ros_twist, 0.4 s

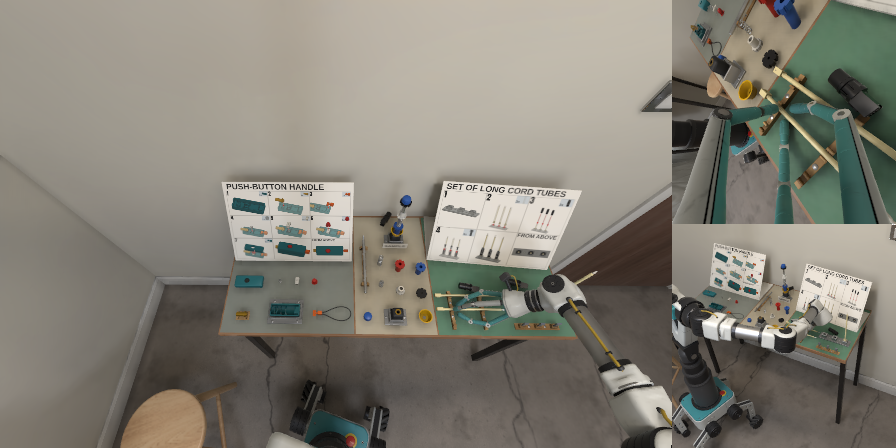R 551 -268 19, -13 70 -70, 31 -64 -70, 20, tips 0 -16 200, 14 9 200, -14 9 200. Base. Camera 143 12 1013, 51 17 -84, 32 -95 -1

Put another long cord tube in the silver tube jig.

twist: {linear: {x: 0.000, y: 0.000, z: -0.001}, angular: {x: 0.00, y: 0.00, z: 0.00}}
gripper: {position: 0.000}
thumb: {thumb_x: 0.000, thumb_y: 0.016, thumb_z: -0.002}
index: {index_x: -0.015, index_y: -0.010, index_z: -0.002}
middle: {middle_x: 0.014, middle_y: -0.009, middle_z: -0.003}
cmd_vel: {linear: {x: 0.000, y: 0.000}, angular: {z: 0.000}}
